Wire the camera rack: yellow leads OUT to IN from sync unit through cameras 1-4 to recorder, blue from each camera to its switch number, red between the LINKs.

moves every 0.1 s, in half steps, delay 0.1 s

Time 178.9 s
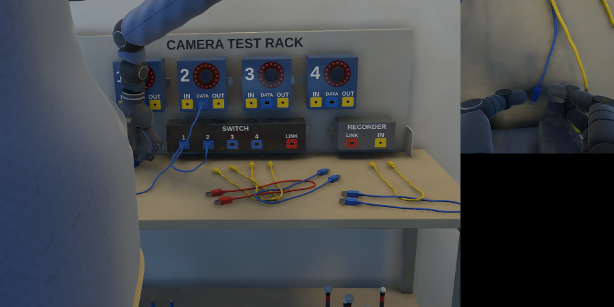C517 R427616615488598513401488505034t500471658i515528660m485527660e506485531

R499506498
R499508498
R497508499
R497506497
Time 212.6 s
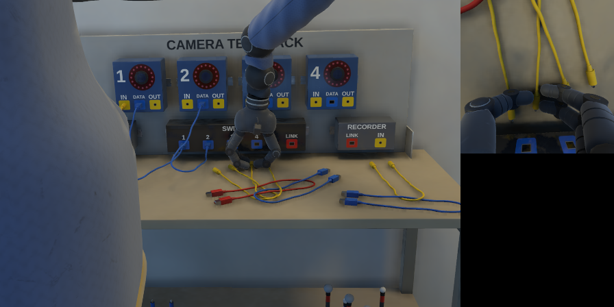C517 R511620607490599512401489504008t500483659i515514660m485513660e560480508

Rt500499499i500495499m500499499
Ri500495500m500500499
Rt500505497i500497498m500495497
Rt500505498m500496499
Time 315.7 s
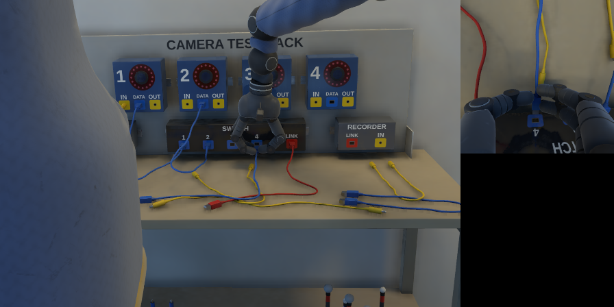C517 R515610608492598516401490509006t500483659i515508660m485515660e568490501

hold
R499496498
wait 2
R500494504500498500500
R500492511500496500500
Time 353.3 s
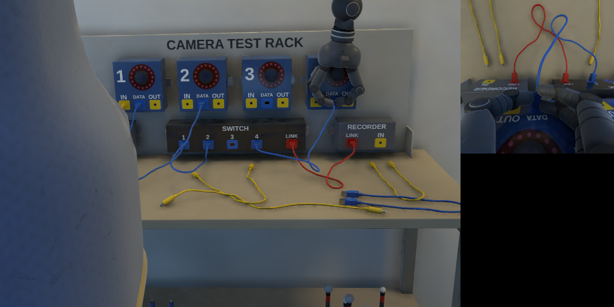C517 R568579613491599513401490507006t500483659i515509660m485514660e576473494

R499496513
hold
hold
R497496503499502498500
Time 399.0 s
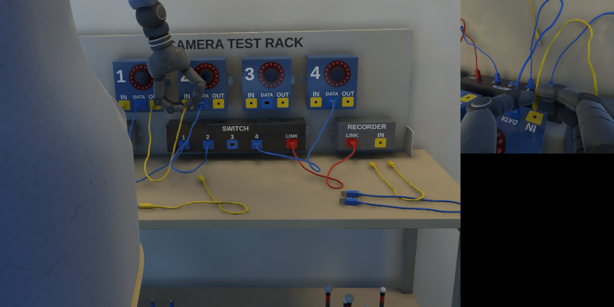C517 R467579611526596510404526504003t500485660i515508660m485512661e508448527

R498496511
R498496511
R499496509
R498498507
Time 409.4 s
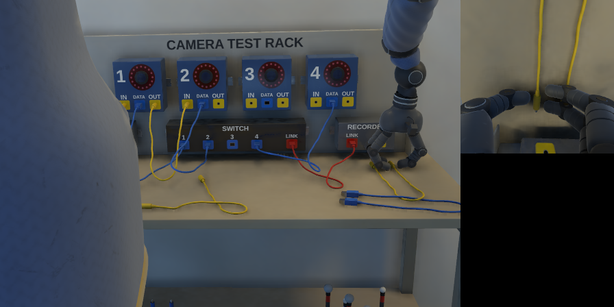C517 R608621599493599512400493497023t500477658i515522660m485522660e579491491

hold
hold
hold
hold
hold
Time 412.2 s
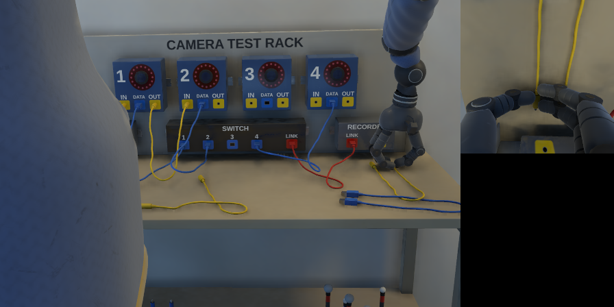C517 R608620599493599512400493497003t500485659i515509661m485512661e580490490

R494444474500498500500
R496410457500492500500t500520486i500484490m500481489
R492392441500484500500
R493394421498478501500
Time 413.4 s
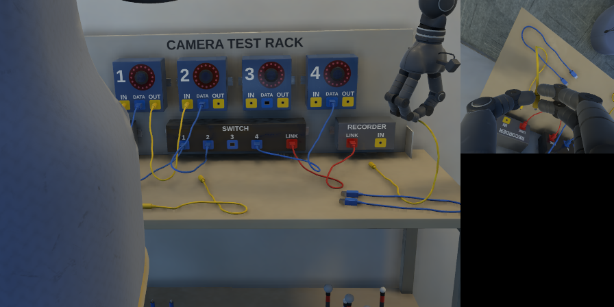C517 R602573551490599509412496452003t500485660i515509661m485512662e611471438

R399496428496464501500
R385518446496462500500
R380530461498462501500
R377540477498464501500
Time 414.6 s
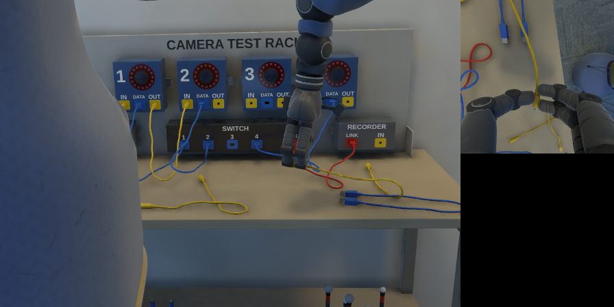C517 R533599542488599500467496406003t500485660i515509661m485512662e603470458

R432582529503482501500
R456572526e467544554
R478550520e484548526
R490526508e497532508
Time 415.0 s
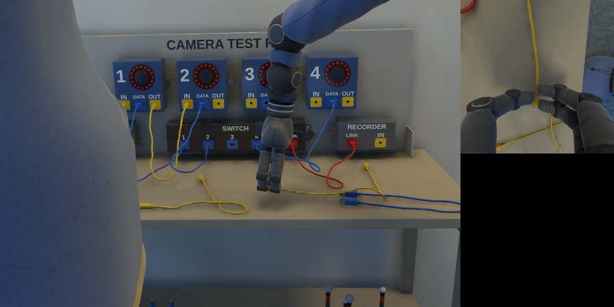C517 R520615548488599499477496403003t500485660i515509661m485512662e593474475

Re497514503
hold
R499498498500500500500
hold
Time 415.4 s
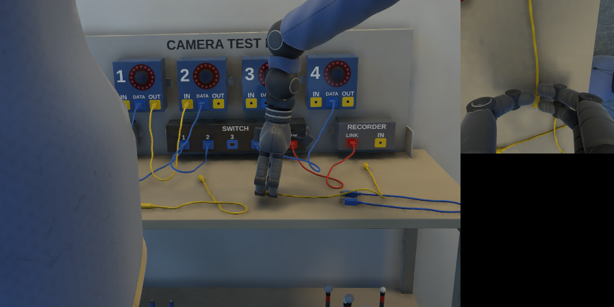C517 R520617548488599499477497403003t500485660i515509661m485512662e592478476

hold
R499500498
R497504499
R497506499
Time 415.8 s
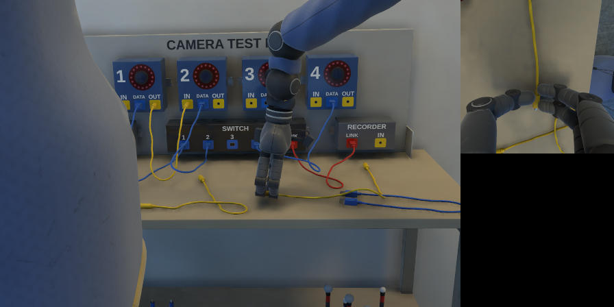C517 R520618549487599499477496403003t500485660i515509661m485512662e592478476

R497504499
R499504498
R499504498
R499506498
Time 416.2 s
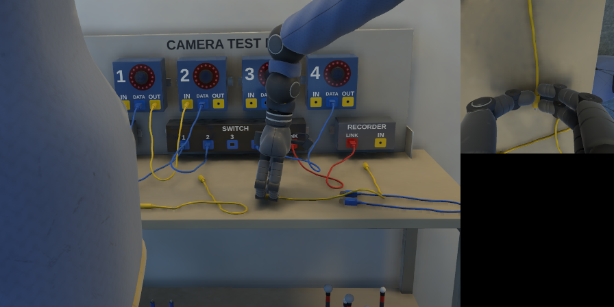C517 R520619549487599499477496403003t500485660i515509661m485512662e592479477

R499496498
hold
hold
hold
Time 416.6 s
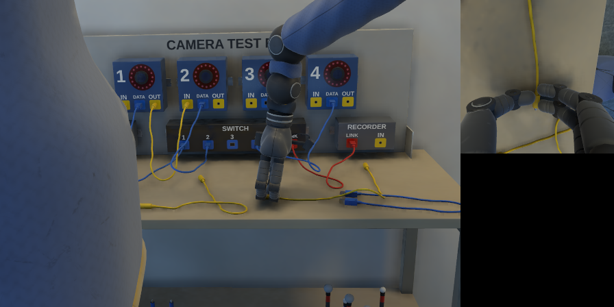C517 R520620549487599499477496403003t500485660i515509661m485512662e592479476

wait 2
Ri500484489
Rt500517488i500488491m500485490
Rt500504496i500500496m500497495
R497496499t500493499i500511499m500508498
Rt500490500i500514500m500511499
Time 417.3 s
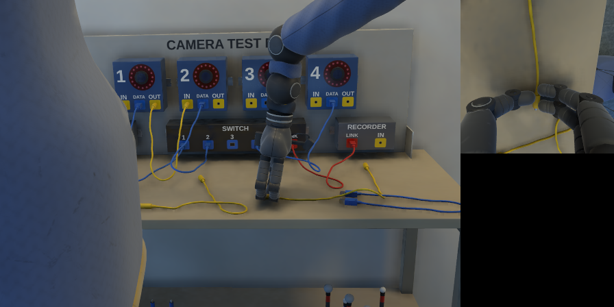C517 R520620549487599499477496403004t500485659i515510660m485513661e592479476

Rt500488501i500514501m500512500
Rt500494500i500507500m500506500
Rt500499500i500502500m500502500
hold
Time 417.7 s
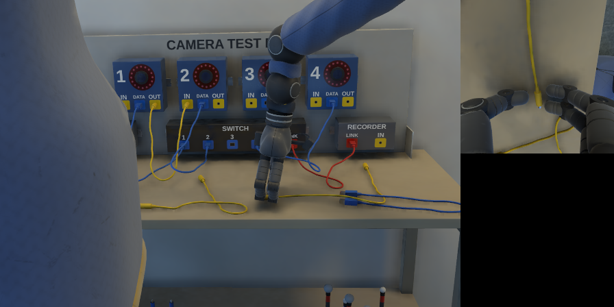C517 R520619549487599499477496403027t500475659i515524660m485524660e592479476

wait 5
R499498498
hold
hold
R502474499e507500491
R511452500
R539442502498502501500
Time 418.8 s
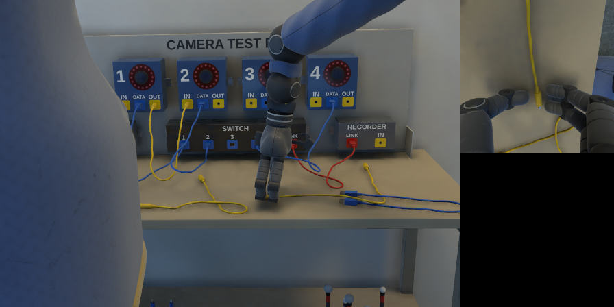C517 R520618549487599499477497403026t500475659i515524660m485524660e592479476

R568446504496504501500
R594470500494504500500
R605490500494506500500
R610500500494506500500e520502469
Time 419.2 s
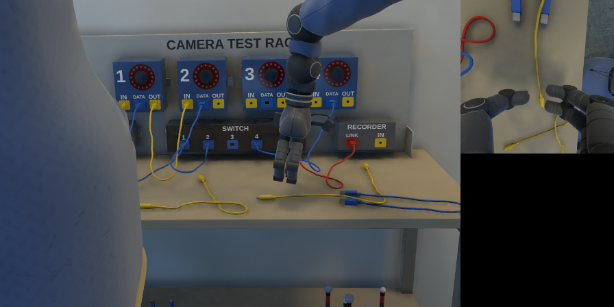C517 R534608550487599498475494403026t500475659i515523660m485524660e598476467

R610500500496506500500e514496475
R603498501496504500500
R594498500497504499500
R575498499
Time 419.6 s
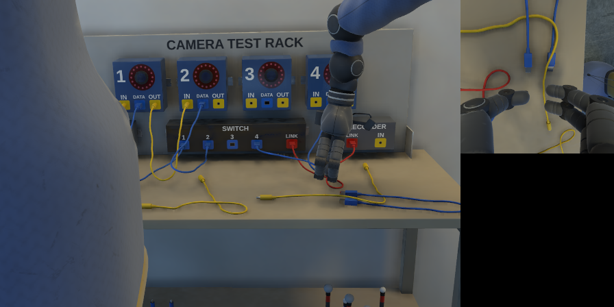C517 R557609550485599494472490405026t500475659i515523660m485524660e601476461

R551496499
R525496499499500498500
hold
hold
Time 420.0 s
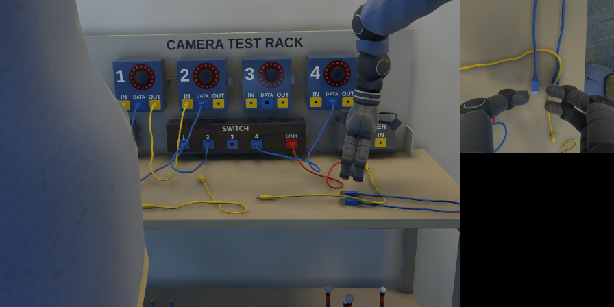C517 R570609550485599494471490405026t500475659i515523660m485524660e603477458

hold
R509500496t500505500i500495500m500495500
R522506496503498497500
R534512493504496494500i500495500m500495500
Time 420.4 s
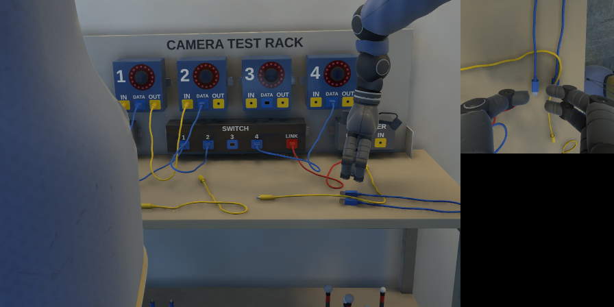C517 R570609550486599494470490405024t500476659i515523660m485523660e603477458

R539514491506494493500t500501498i500499499m500499499
R538518492506494493500t500505497i500496498m500496498
R528520494506496493500t500500499i500499500m500499500
R514518497504498494500t500503499i500496499m500496499
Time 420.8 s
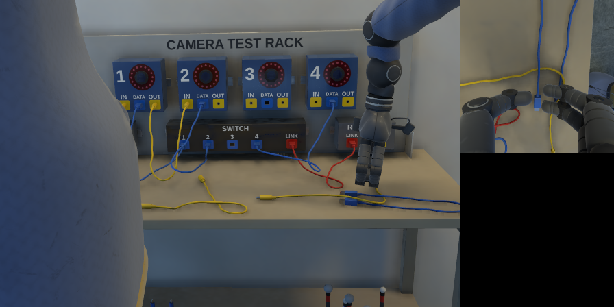C517 R579613549490599497474494404015t500481657i515518659m485518659e605478455

R503514497t500498502i500501501m500501501e501522502
R499506498m500501501e499520503
Re498506505
hold
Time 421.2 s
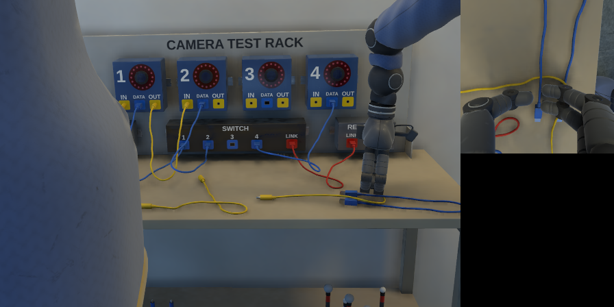C517 R581617549492600498475496403013t500481658i515517659m485517659e605481454

hold
hold
R497500497501500504500
R496504495502500506500
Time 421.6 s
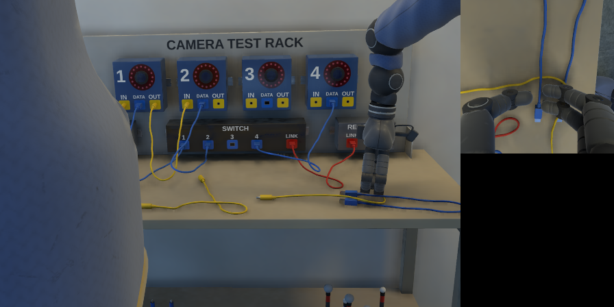C517 R581617549492600498475496403015t500481659i515518660m485518660e605481454

R498506494
R497504499501500502500
R497504499
R497506499
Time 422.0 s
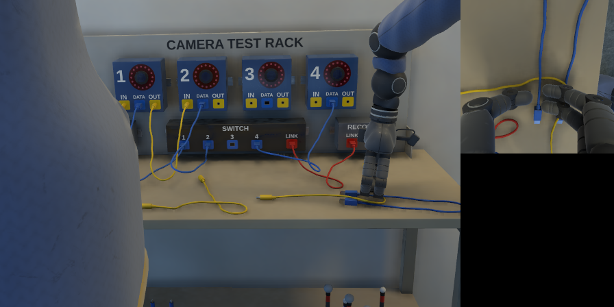C517 R580619549489599499475496403015t500481659i515518660m485518660e605482453

R497508497
R497506497
R499506498
R499496498
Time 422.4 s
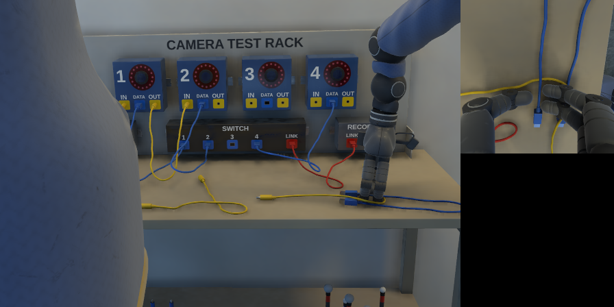C517 R580621549489599499475496403014t500481659i515518659m485518660e605482454

hold
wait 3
Ri500500501
hold
R499496503
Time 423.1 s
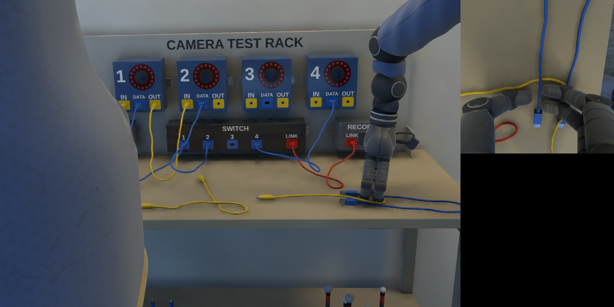C517 R580621549489599499475496403015t500481659i515518660m485518660e605482454

R498496507
R501496514
R502496521
R502496521
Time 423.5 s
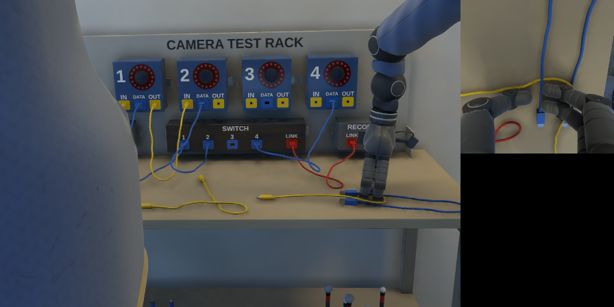C517 R581620551489599499475496403015t500481659i515518660m485518660e604482455

R502496516
R501496508
hold
hold
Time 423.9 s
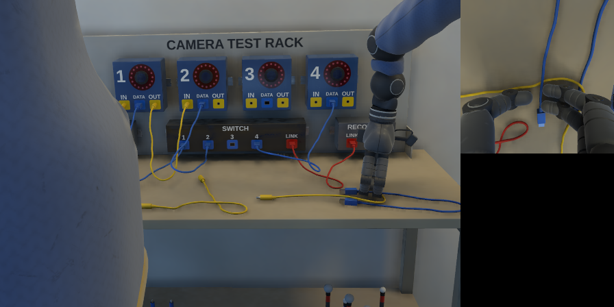C517 R581620554489599499475496403015t500481659i515518660m485518660e603483458

R497496497501494502500t500499500i500501500m500502500
R494496496502488506500t500495500i500506500m500506500
R490496495502486506500
R485496495502486506500t500496500
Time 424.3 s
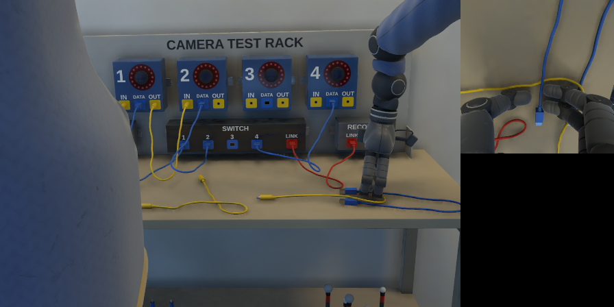C517 R581620554487599499480496402021t500478659i515520660m485521660e603483458

R478496498501490504500i500503500
R474498499
R473498502
R473496502
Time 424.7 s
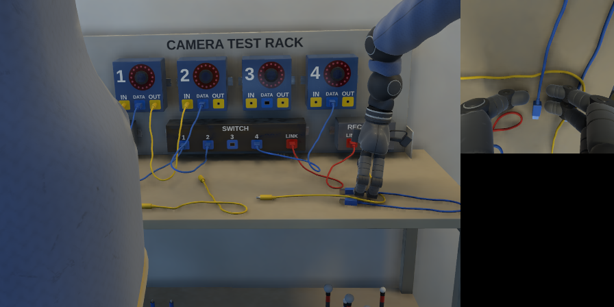C517 R576620554485599499486497401026t500475659i515524660m485524660e603483458

R475496501
R478496500
R485496500i500499500
R487496501
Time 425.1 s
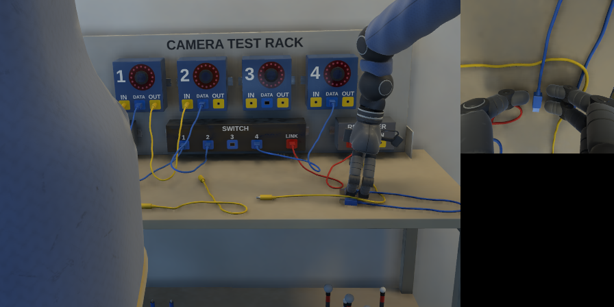C517 R572620555485599499486497401026t500475659i515524660m485524660e602483459

hold
hold
hold
R501496497t500505500i500495500m500495500
R505496496
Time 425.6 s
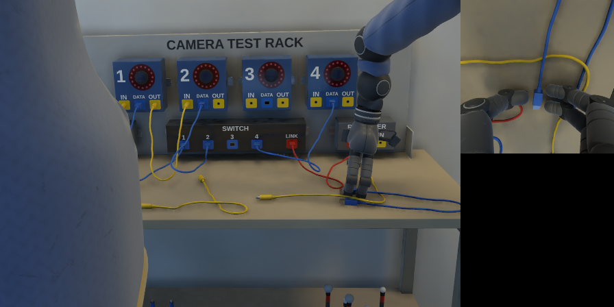C517 R571620555485599499486497401026t500475659i515523660m485524660e602483460

Ri500495500m500495500
R501496497t500503500i500495500m500495500
Rt500503500i500495500m500495500
Rt500503500i500495500m500495500
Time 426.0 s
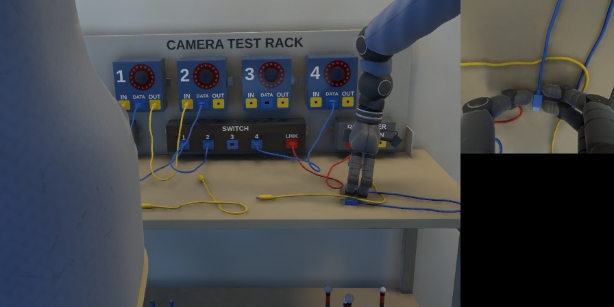C517 R571620555485599499486497401015t500480659i515518660m485518660e602483460

Rt500504500i500495500m500495500
Rt500499499i500495500m500501500
Rt500504497i500497498m500496498
Rt500512493i500492495m500490495
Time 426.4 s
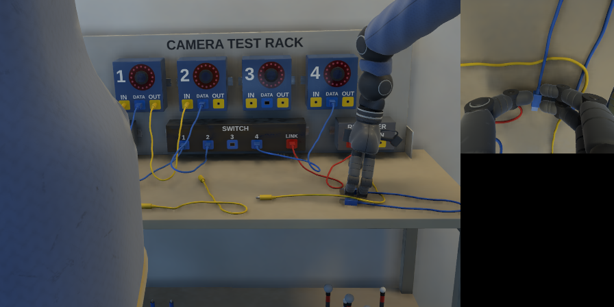C517 R572620555485599499486497401010t500482660i515513661m485515661e602483460

Rt500518490i500487492m500485492
Rt500515491i500489494m500487493
R498496501t500507495i500497497m500495496
R502496499500502500500t500497499i500507500m500504499
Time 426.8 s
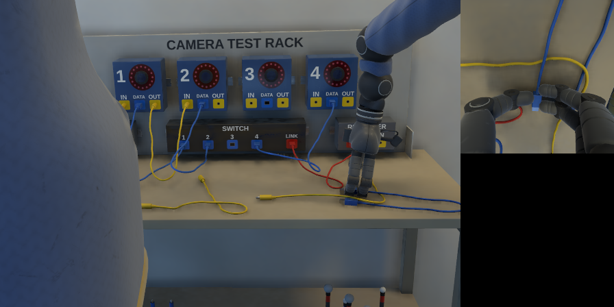C517 R572620555485599499486497401007t500483658i515511659m485514660e602483460

R506496498500508500500t500494500i500510501m500507500
R506496498502510499500t500493501i500510501m500507501
Ri500506501
R499496496500502500500t500499500i500502500m500502500
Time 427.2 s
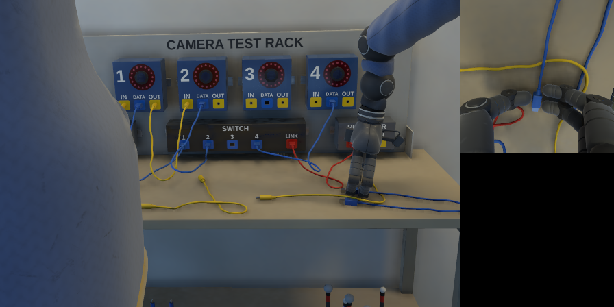C517 R573620555485599500481497402019t500478658i515520660m485520660e603483459

hold
Rt500501500i500499500m500499500
Rt500506500i500495500m500495500
hold
Ri500495500m500495500
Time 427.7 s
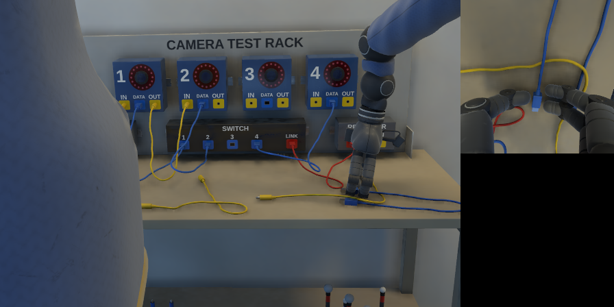C517 R573620555485599500481497402020t500478658i515521660m485521660e603483459

Rt500503500i500495500m500495500
Ri500495500m500495500
R497500499t500498500i500495500m500501500
R497502499t500502499i500498499m500497499
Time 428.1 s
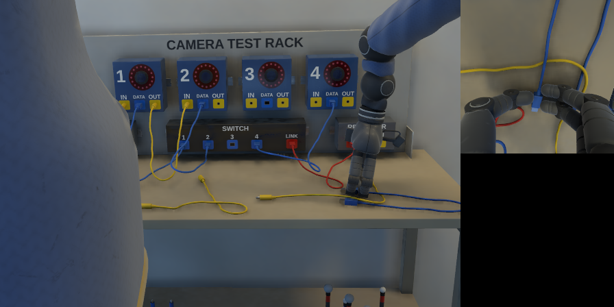C517 R573620555485599500481497402010t500483659i515515660m485516660e603483458

R497504499t500510495i500492496m500491496
Rt500517490i500488493m500486493
Rt500518489i500486493m500484492
hold
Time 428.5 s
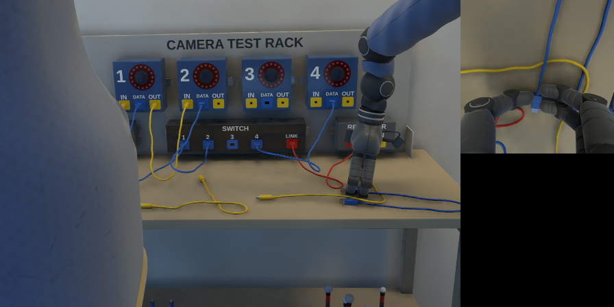C517 R573621555485599500480497402008t500483658i515512659m485515660e602484459

R499502496
Rt500518489m500484492
R497504497
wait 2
R494476496
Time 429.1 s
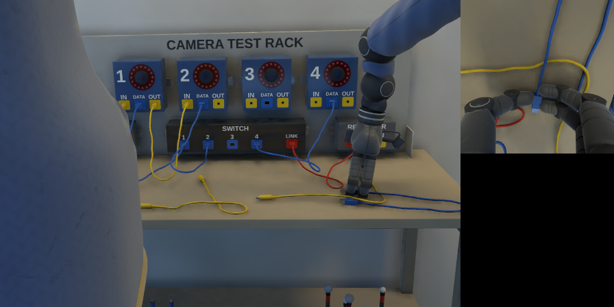C517 R573621555485599500480497402007t500484658i515512658m485515660e603484459

R490448491
R480414486500506500500
R468392478498514501500
R452386471498518501500e515474466
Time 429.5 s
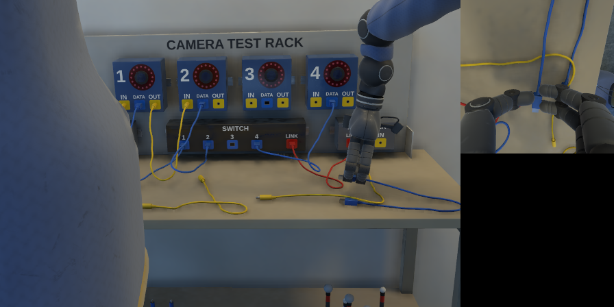C517 R570608553485599501477497403007t500484658i515512659m485515660e605481455

R438394466498520501500e514474469
R429402461498524501500
R424404459496526500500
R422408460496528501500
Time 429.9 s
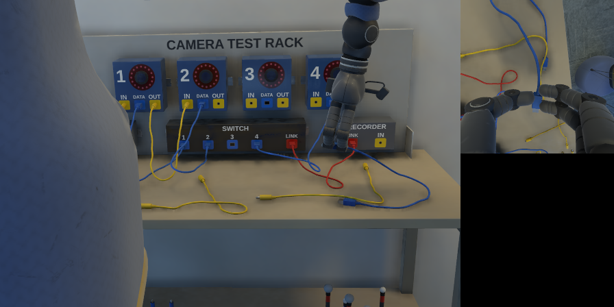C517 R557587546485599503462497408007t500484658i515512659m485515660e608476446

R417408464496528501500
R413412465496528501500e497476503
R409414469496528501500
R404420473496530501500
